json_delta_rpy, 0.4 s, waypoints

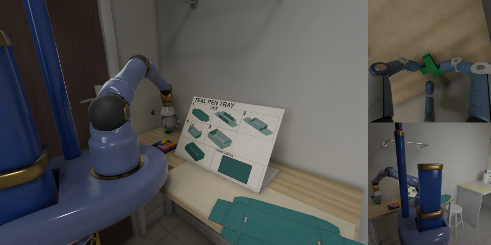R 464 455 26, 1 0 -100, 76 65 0, 44, tips 0 -30 133, 26 15 133, -26 15 133. Base. Camera -27 -556 439, 49 81 -32, 85 -52 -3

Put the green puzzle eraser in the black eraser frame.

{"arm": {"position": {"x": 0.7, "y": -0.3, "z": -15.9}, "grip": 0.20, "thumb": {"thumb_x": 0.0, "thumb_y": 8.1, "thumb_z": -0.1}, "index": {"index_x": -6.0, "index_y": -3.7, "index_z": 0.0}, "middle": {"middle_x": 7.3, "middle_y": -4.2, "middle_z": -0.1}}, "base": {"forward": 0.0, "left": 0.2, "turn_left": 0.0}}
